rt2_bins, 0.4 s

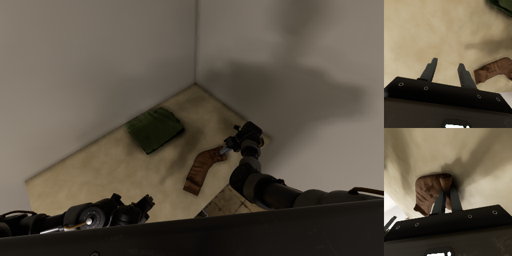R 504 -217 821, -8 54 -84, 12 -83 -55, 14. L 255 178 911, 38 0 -93, 53 -82 22, 51. Base. Head -5 55. Camera 122 -6 1629, 57 -5 -82, -9 -100 0

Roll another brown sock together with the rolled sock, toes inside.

0 128 128 128 128 128 128 240 128 128 128 128 128 128 138 128 128 128 128 128
